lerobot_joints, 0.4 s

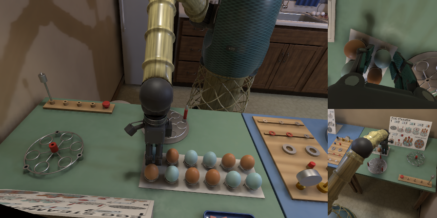R joints 119 6 22 70 -27 -55 88, 926 -123 44, 0 0 -100, -91 -41 0, 53. Torso joints 531. Base. Camera 1285 32 541, -73 -27 -62, -39 92 6
{"j1.pos": 119.4, "j2.pos": 6.2, "j3.pos": 22.0, "j4.pos": 69.9, "j5.pos": -27.3, "j6.pos": -55.1, "j7.pos": 88.1, "grip.pos": 47, "t1.pos": 530.6, "forward.pos": 0.0, "left.pos": 0.0, "turn_left.pos": 0.0}

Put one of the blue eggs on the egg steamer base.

{"j1.pos": 119.5, "j2.pos": 6.2, "j3.pos": 22.0, "j4.pos": 70.0, "j5.pos": -27.2, "j6.pos": -55.1, "j7.pos": 88.2, "grip.pos": 35, "t1.pos": 530.7, "forward.pos": 0.0, "left.pos": 0.0, "turn_left.pos": 0.0}
